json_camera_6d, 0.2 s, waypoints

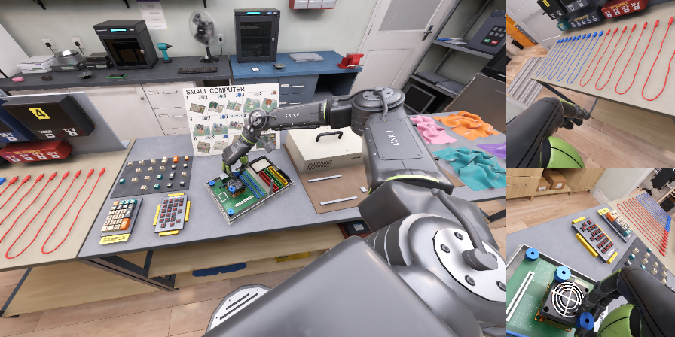R -64 19 642, 0 67 74, -92 30 -27, 13, tips 16 30 124, 24 58 126, 6 58 125, -10 43 56, -22 42 51. L -568 243 253, 0 67 74, 89 34 -31, 96, tips 15 12 123, 21 -106 124, 4 -106 125, -13 -107 122, -28 -104 102. Base. Head -28 48. Camera 571, 0 -67 -74
{"right": {"position": [-0.064, 0.019, 0.642], "rotation": [0.401, 0.679, -0.614, -0.916, 0.300, -0.267], "gripper": 0.013, "thumb": [0.016, 0.030, 0.124], "index": [0.024, 0.058, 0.126], "middle": [0.006, 0.058, 0.125], "ring": [-0.010, 0.043, 0.056], "little": [-0.022, 0.042, 0.051]}, "left": {"position": [-0.568, 0.243, 0.253], "rotation": [0.460, -0.660, 0.595, 0.888, 0.339, -0.310], "gripper": 0.096, "thumb": [0.015, 0.012, 0.123], "index": [0.021, -0.106, 0.124], "middle": [0.004, -0.106, 0.125], "ring": [-0.013, -0.107, 0.122], "little": [-0.028, -0.104, 0.102]}, "base": [0.000, 0.000, 0.000], "head": [-0.490, 0.837]}

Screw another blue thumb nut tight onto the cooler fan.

{"right": {"position": [-0.064, 0.018, 0.642], "rotation": [0.403, 0.680, -0.612, -0.915, 0.301, -0.268], "gripper": 0.000, "thumb": [0.017, 0.041, 0.121], "index": [0.023, 0.051, 0.123], "middle": [0.006, 0.053, 0.122], "ring": [-0.010, 0.043, 0.055], "little": [-0.021, 0.041, 0.052]}, "left": {"position": [-0.567, 0.243, 0.253], "rotation": [0.460, -0.660, 0.594, 0.888, 0.339, -0.311], "gripper": 0.096, "thumb": [0.015, 0.012, 0.123], "index": [0.021, -0.106, 0.124], "middle": [0.004, -0.106, 0.125], "ring": [-0.013, -0.107, 0.122], "little": [-0.028, -0.104, 0.102]}, "base": [0.000, 0.000, 0.000], "head": [-0.489, 0.837]}
